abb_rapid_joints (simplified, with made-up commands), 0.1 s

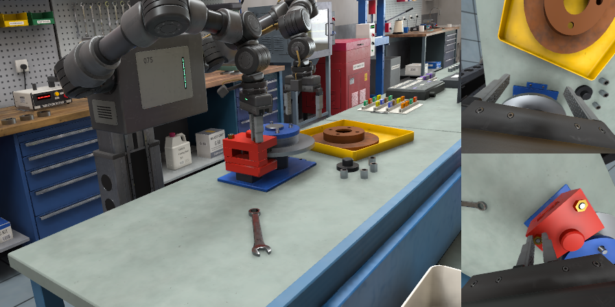R joints 115 0 -107 98 -69 23 127, 475 -2 144, 0 0 -100, -87 48 0, 16. L joints 125 48 -120 129 -74 16 73, 421 323 142, 0 0 -100, 100 -7 0, 110. Torso joints 710. Base. Camera 1210 -950 459, -63 72 -29, 76 64 -7
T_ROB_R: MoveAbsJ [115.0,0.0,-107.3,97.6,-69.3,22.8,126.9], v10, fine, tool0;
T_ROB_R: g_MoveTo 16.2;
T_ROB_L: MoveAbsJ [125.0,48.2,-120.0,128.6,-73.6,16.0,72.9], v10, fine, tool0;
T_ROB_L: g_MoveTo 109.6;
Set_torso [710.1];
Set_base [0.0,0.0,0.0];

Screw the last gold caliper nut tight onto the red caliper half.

T_ROB_R: MoveAbsJ [114.8,-0.3,-106.8,96.9,-70.4,23.0,147.4], v30, fine, tool0;
T_ROB_R: g_MoveTo 31.2;
T_ROB_L: MoveAbsJ [125.1,48.2,-119.9,128.6,-73.6,16.1,72.9], v10, fine, tool0;
